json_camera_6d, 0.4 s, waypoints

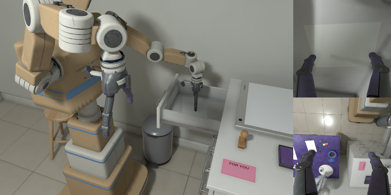R -75 48 683, 3 80 60, 37 -56 74, 126, tips 0 -74 146, 0 74 147. L 294 23 1501, 7 80 59, 12 -59 79, 126, tips 0 75 146, 0 -74 147. Camera 1691, -3 -80 -60
{"right": {"position": [-0.075, 0.048, 0.683], "rotation": [-0.930, -0.200, 0.308, 0.367, -0.564, 0.740], "gripper": 0.126, "thumb": [0.000, -0.074, 0.146], "index": [0.000, 0.074, 0.147]}, "left": {"position": [0.294, 0.023, 1.501], "rotation": [-0.990, -0.013, 0.142, 0.122, -0.595, 0.795], "gripper": 0.126, "thumb": [0.000, 0.075, 0.146], "index": [0.000, -0.074, 0.147]}}

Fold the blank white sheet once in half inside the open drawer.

{"right": {"position": [-0.075, 0.047, 0.683], "rotation": [-0.930, -0.200, 0.308, 0.366, -0.564, 0.740], "gripper": 0.126, "thumb": [0.000, -0.074, 0.146], "index": [0.000, 0.074, 0.147]}, "left": {"position": [0.293, 0.051, 1.524], "rotation": [-0.986, 0.019, 0.164, 0.121, -0.592, 0.797], "gripper": 0.126, "thumb": [0.000, 0.074, 0.146], "index": [0.000, -0.074, 0.146]}}
